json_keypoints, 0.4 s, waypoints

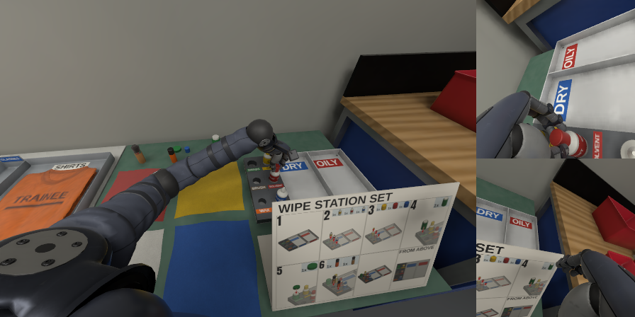R 390 -290 332, 0 0 -100, 100 0 0, 96, tips 15 -12 123, 21 106 124, 4 106 125, -13 107 122, -28 104 102. L 585 80 103, 0 0 -100, -92 40 0, 14, tips 15 -29 124, 25 -57 125, 7 -58 126, -10 -43 56, -22 -42 51. Base. Head 24 44. Camera 125 33 566, 66 29 -69, 41 -91 0
{"right": {"points": [389.7, -289.8, 452.4, 331.7, -289.8, 332.4, 447.7, -289.8, 332.4], "thumb": [14.9, -12.0, 123.1], "index": [21.1, 105.6, 124.2], "middle": [3.9, 106.3, 125.3], "ring": [-12.5, 106.7, 121.6], "little": [-28.2, 104.4, 102.2]}, "left": {"points": [584.6, 79.6, 222.6, 569.4, 86.2, 102.6, 600.4, 72.8, 102.7], "thumb": [15.0, -29.0, 124.4], "index": [25.0, -57.1, 125.3], "middle": [6.7, -58.4, 125.7], "ring": [-10.0, -43.3, 55.6], "little": [-21.9, -41.7, 50.9]}, "base": [0.0, 0.0, 0.000], "head": [0.419, 0.767]}

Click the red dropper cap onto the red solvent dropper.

{"right": {"points": [390.2, -289.7, 452.1, 332.2, -289.7, 332.2, 448.2, -289.8, 332.1]}, "left": {"points": [584.6, 80.0, 212.7, 575.1, 84.0, 92.7, 593.6, 76.1, 92.7], "thumb": [19.0, -58.1, 113.3], "index": [21.0, -41.0, 118.3], "middle": [5.7, -44.4, 118.6], "ring": [-10.4, -42.9, 55.7], "little": [-21.2, -40.8, 51.4]}, "base": [0.0, 0.1, 0.000], "head": [0.417, 0.767]}
